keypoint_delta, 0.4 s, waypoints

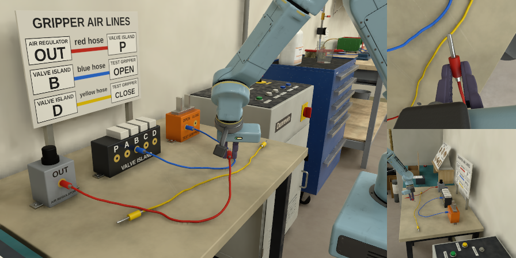R 91 347 807, 3 95 31, 100 0 -8, 13. Base. Camera 436, 0 33 94, 100 -1 0

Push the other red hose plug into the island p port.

R403468478481500485454500505 B500500500
